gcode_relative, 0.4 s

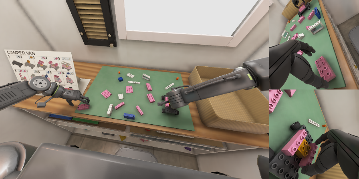R 443 -190 69, -1 -41 -91, 100 -2 0, 40, tips 13 3 105, 13 74 105, 5 38 53, -9 36 47, -18 35 43. L 345 376 64, 0 0 -100, -33 95 0, 74, tips 13 4 104, 20 -83 105, 5 -83 105, -8 -34 56, -18 -33 50. Base. Head 8 51. Camera 128 13 539, 62 9 -78, 15 -99 0

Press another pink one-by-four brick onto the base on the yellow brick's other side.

T1 G91 G1 X-0.1 Y-0.1 Z-4.5 A0.0 B0.0 C0.0 S24.8
